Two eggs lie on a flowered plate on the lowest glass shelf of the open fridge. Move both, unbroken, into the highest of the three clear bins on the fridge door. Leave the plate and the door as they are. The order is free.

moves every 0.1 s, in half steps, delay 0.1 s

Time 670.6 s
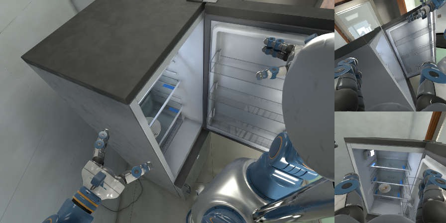C555 R563604362409508540540501592114t500428616i515570617m485570617e581563280 L456608295551511585578536449114t500572616i515429617m485429617e490566219

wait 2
R500498500 L500504500
Re497510494 L500508500e500510500
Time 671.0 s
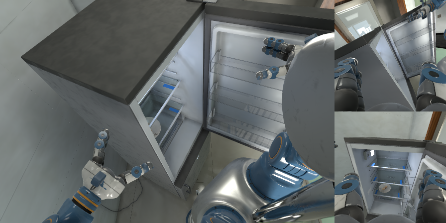C555 R563604362409508540540501592114t500428616i515570617m485570617e581563280 L456608295551511585578536449114t500572616i515429617m485429617e490566219

Re495518493 L500514500e502516500
Re495522491 L500516500e502520500
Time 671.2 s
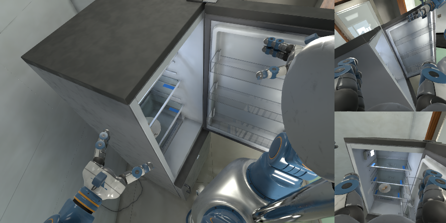C555 R563604362409508540540501592114t500428616i515570617m485570617e580564280 L456610295551512585578536449114t500572616i515429617m485429617e490567219

Re495524491 L500518500e500522500
Re492528489 L500524500e500526500
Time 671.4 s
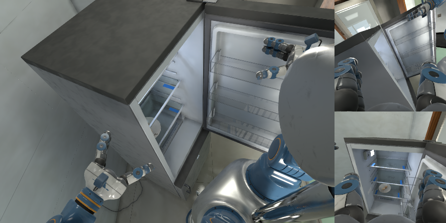C555 R563604362409508540540501592114t500428616i515570617m485570617e580566279 L456612295551511585578536449114t500572616i515429617m485429617e490569219

Re492532489 L500528500e500528500
Re492534487 L500532500e500532500
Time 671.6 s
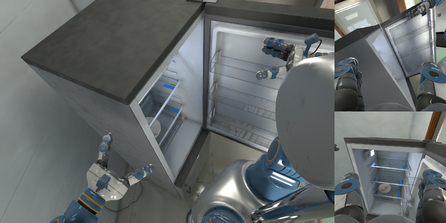C555 R563604362409508540540501592114t500428616i515570617m485570617e579569278 L456615295551511585578536449114t500572616i515429617m485429617e490572219

Re492538487 L500534500e500536500
Re492542489 L500536500e502538500
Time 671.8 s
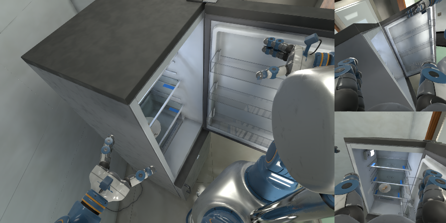C555 R563604362409508540540501592114t500428616i515570617m485570617e578573277 L456618295551511585578536449114t500572616i515429617m485429617e490575220

Re492542489 L500538498e502540500
R500498500e495544491 L500540498e500540498
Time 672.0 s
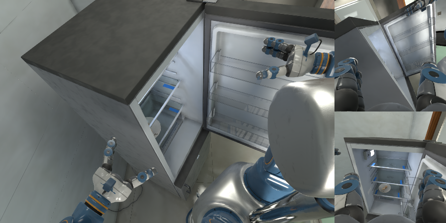C555 R563604362409508540540501592114t500428616i515570617m485570617e577578275 L456623295551511585578536449114t500572616i515429617m485429617e490580220

Re495544491 L502542500e500540500
Re495544493 L502544500e500540500
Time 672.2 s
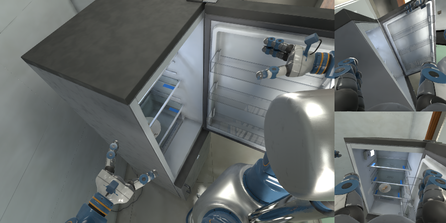C555 R563604362409508540540501592114t500428616i515570617m485570617e577582274 L456627295551511585578536449114t500572616i515429617m485429617e490584219

Re497542494 L500544500e498542500
Re497542496 L500544500e498540500
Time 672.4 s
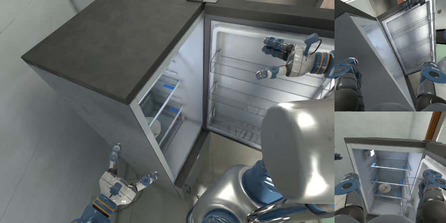C555 R563604362409508540540501592114t500428616i515570617m485570617e576587273 L456632295551511585578536449114t500572616i515429617m485429617e490588220

Re497542496 L500544500e498540502
Re498542498 L500542500e498540500
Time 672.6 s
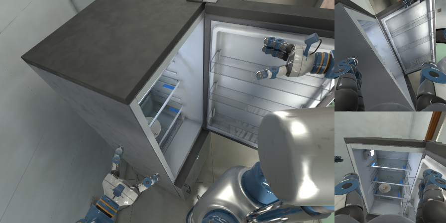C555 R563604362409508540540501592114t500428616i515570617m485570617e576592273 L456637295551511585578536449114t500572616i515429617m485429617e490593220

Re500540498 L500540500e500540500
Re500540500 L500540500e500540500
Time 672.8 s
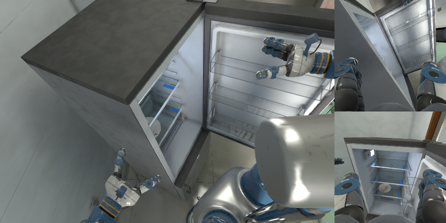C555 R563604362409508540540501592114t500428616i515570617m485570617e575596273 L456642295551511585578536449114t500572616i515429617m485429617e490597220

Re500540500 L500540500e500540500
Re500540502 L500536500e502540500
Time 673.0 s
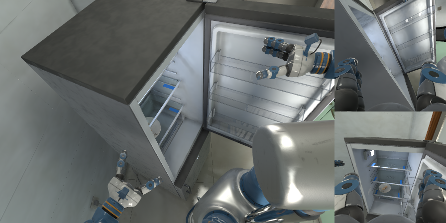C555 R563604362409508540540501592114t500428616i515570617m485570617e575601273 L456646295551511585578536449114t500572616i515429617m485429617e490602220

Re501540504 L500532500e504540497
Re501538504 L502530500e506540497
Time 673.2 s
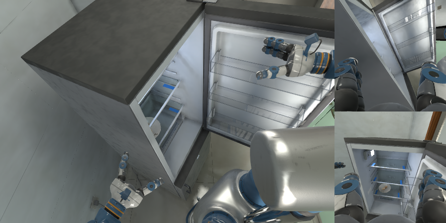C555 R563604362409508540540501592114t500428616i515570617m485570617e575605273 L456650295551511585578536449114t500572616i515429617m485429617e490606220

Re501532504 L502526500e504532497
Re503524504 L500522500e500526500
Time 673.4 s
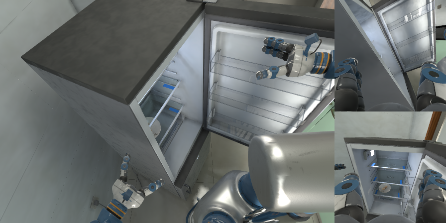C555 R563604362409508540540501592114t500428616i515570617m485570617e575609273 L456654295551511585578536449114t500572616i515429617m485429617e490611219

R500502500e502518502 L498520500e498520500
Re500516502 L500518500e498516500
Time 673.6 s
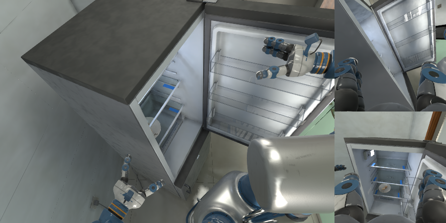C555 R563604362409508540540501592114t500428616i515570617m485570617e576612274 L456656295551511585578536449114t500572616i515429617m485429617e491614219

L500512500e500512500
L500508500
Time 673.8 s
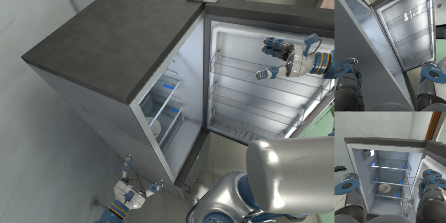C555 R563604362409508540540501592114t500428616i515570617m485570617e576614274 L456657295551511585578536449114t500572616i515429617m485429617e490615219

hold
hold
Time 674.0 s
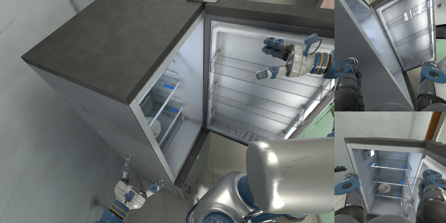C555 R563604362409508540540501592114t500428616i515570617m485570617e576615274 L456658295551511585578536449114t500572616i515429617m485429617e490616219

hold
R494516501500494486500t500504500i500495500m500495500
R488532500502486471500t500511500i500489500m500489500
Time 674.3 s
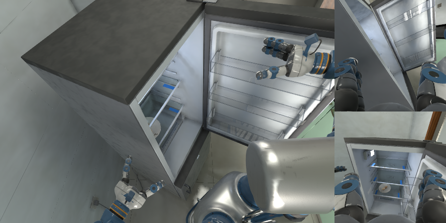C555 R563604362409508540540501592114t500428616i515570617m485570617e576614274 L456658295551511585578536449114t500572616i515429617m485429617e490616219

R484538502501482466500t500511500i500489500m500489500
R482538502499482466500t500510499i500490499m500490499
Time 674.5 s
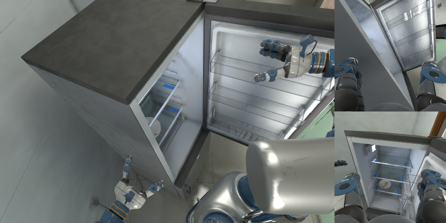C555 R562607362408517535535497594110t500433617i515565618m485565618e577614276 L456658295551511585578536449114t500572616i515429617m485429617e490616219

R482538500500480468500t500510499i500490499m500490499
R482540500500480468500t500511500i500489500m500489500
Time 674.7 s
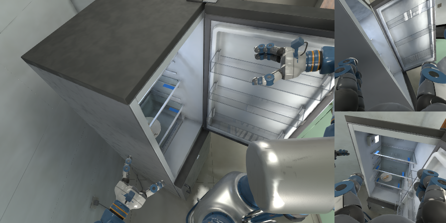C555 R560612362409529529528493596096t500439616i515559618m485559618e578613278 L456658295551511585578536449114t500572616i515429617m485429617e490616219

R482540500500478468500t500511500i500488500m500488500
R480542501498478468500t500512500i500488500m500488500e500496528
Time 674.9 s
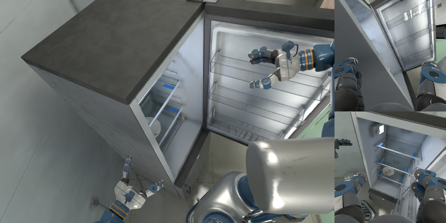C555 R558616362411540522519490598085t500445616i515553617m485553617e579613281 L456658295551511585578536449114t500572616i515429617m485429617e490616219

R480544501498478470500t500511500i500489500m500489500e498496527
R480546501498476472500t500504500i500497500m500497500
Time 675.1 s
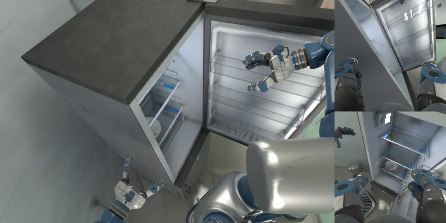C555 R556621362415551514509489599072t500452616i515546618m485546618e579612284 L456658295551511585578536449114t500572616i515429617m485429617e490616219

R478546501498474472500i500499500m500499500
R478548501498474472500t500502500i500499500m500499500
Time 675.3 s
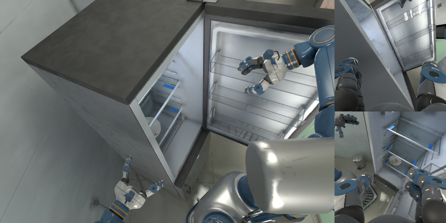C555 R553626362420560506499489599062t500457616i515542618m485542618e579612286 L456658295551511585578536449114t500572616i515429617m485429617e490616219

R476552501498474472500t500509498i500493499m500493499
R472556500499474474500t500502500i500498500m500498500
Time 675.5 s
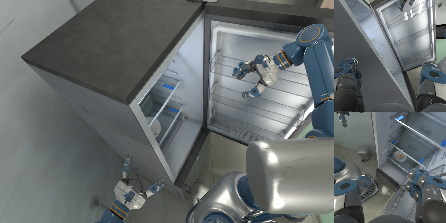C555 R551631363427568498488490599063t500457616i515542618m485542618e580611289 L456658295551511585578536449114t500572616i515429617m485429617e490616219

R469558498499472476500t500505499i500496499m500496499e500498528
R467562498501470476500t500499500i500500501m500500501
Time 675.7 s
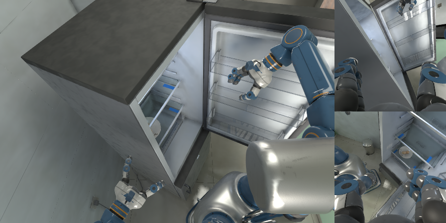C555 R548637363434575490477493597055t500461615i515539617m485539617e581611292 L456658295551511585578536449114t500572616i515429617m485429617e490616219

R462570499501470478500t500499500i500500501m500500501
R455576498502468482500i500501500m500501500
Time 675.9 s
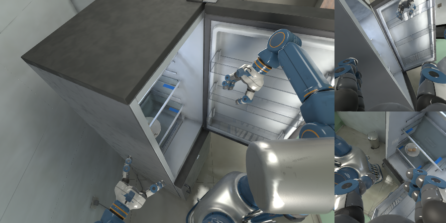C555 R544644363443581483466496594054t500462615i515538617m485538617e581611296 L456658295551511585578536449114t500572616i515429617m485429617e490616219

R451582498504470485500
R447588497507472489500e510502541
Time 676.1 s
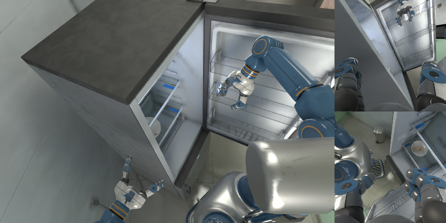C555 R539653362452584477454498589055t500461616i515539618m485539618e583611300 L456658295551511585578536449114t500572616i515429617m485429617e490616219

R443592494509476495500e510504541
R441592494510482499500e514506545
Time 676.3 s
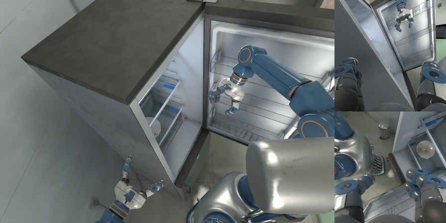C555 R533662362458587473444499583056t500460616i515539617m485539617e584611305 L456658295551512585578536449114t500572616i515429617m485429617e490616219

R439590496509490505500e517510550
R441590498507498509500
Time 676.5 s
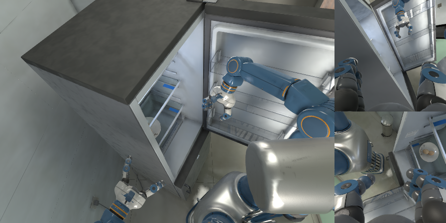C555 R526673361461588473438497578056t500460616i515539617m485539617e586612310 L456658295551511585578536449114t500572616i515429617m485429617e490616219

R441590498506506513500
R439588498502516518500
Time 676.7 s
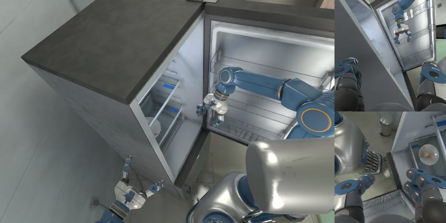C555 R520683361459588475437493577056t500460616i515539617m485539617e589614317 L456658295551511585578536449114t500572616i515429617m485429617e490616219

R439586500500526518500
R442584502498532516500
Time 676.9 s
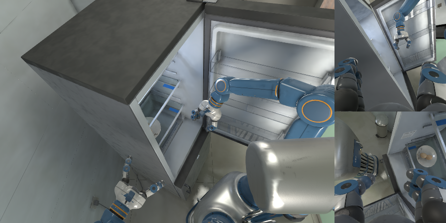C555 R513693361453585478441488580056t500460616i515539617m485539617e592617326 L456658295551511585578536449114t500572616i515429617m485429617e490616219

R446574501496536515500
R450564501496538513500
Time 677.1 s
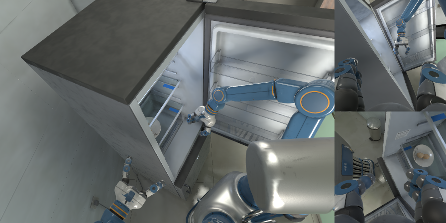C555 R507702361446582483451486586056t500460616i515539617m485539617e595621335 L456658295551512585578536449114t500572616i515429617m485429617e490616219

R452558502493538511500
R454554504491538509500
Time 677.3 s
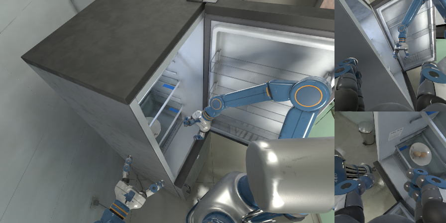C555 R501709361440579489463485592056t500460616i515539617m485539617e594625342 L456658295551512585578536449114t500572616i515429617m485429617e490616219

R454552506489538508500
R455552508489538506500
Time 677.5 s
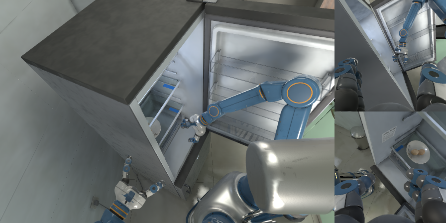C555 R496715361436577495477487596056t500460616i515539617m485539617e590627347 L456658295551511585578536449114t500572616i515429617m485429617e490616219

R451552513488540504500
R448552515488540502500
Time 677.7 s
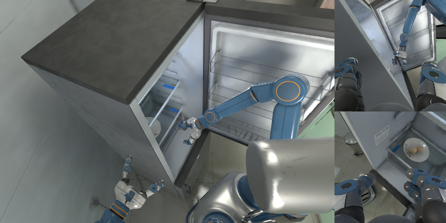C555 R490721362434575500490491599056t500460616i515539617m485539617e583629350 L456658295551512585578536449114t500572616i515429617m485429617e490616219

R446552517490540501500
R444554520492540501500
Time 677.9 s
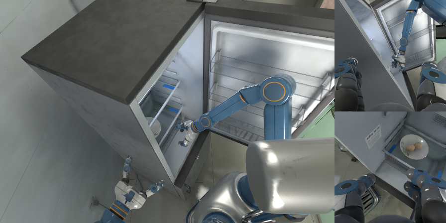C555 R484726363433574506504496600056t500460616i515539617m485539617e573630353 L456658295551511585578536449114t500572616i515429617m485429617e490616219

R443554524496540501500
R439552526500542498500
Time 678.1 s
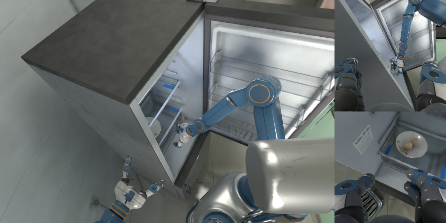C555 R478732365434574513518499598056t500460616i515539617m485539617e563633354 L456658295551512585578536449114t500572616i515429617m485429617e490616219

R435552527502542500500
R433552529504540499500
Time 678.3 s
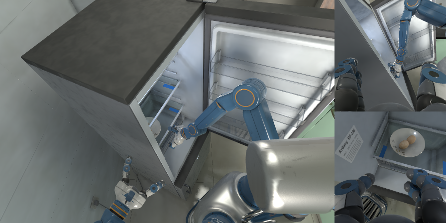C555 R471738367437575521532500595056t500460616i515539617m485539617e551636353 L456658295551512585578536449114t500572616i515429617m485429617e490616219

R430552536506540499500
R427552540508540501500
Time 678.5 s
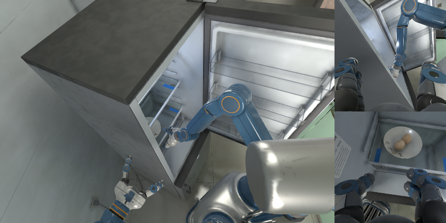C555 R463744370441575531545499589056t500460616i515539617m485539617e540640352 L456658295551511585578536449114t500572616i515429617m485429617e490616219

R423552545508538503500
R424550549508534503500
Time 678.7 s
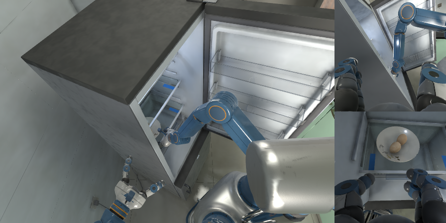C555 R455750374446574541557497582056t500460616i515539617m485539617e528646348 L456658295551512585578536449114t500572616i515429617m485429617e490616219

R434544547508526503500
R449534539508518503500
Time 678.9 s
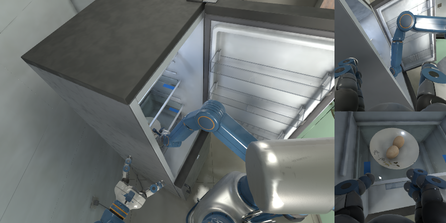C555 R446756379451572549567495574056t500460616i515539617m485539617e518654344 L456658295551511585578536449114t500572616i515429617m485429617e490616219

R473516524
R491502511502504502500
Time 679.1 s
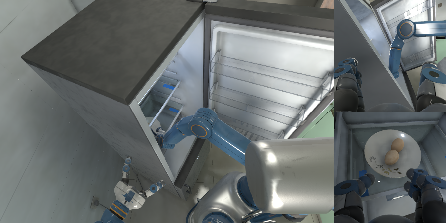C555 R440760382454570554572494569056t500460616i515539617m485539617e512661342 L456658295551512585578536449114t500572616i515429617m485429617e490616219

hold
R502498502500502500500
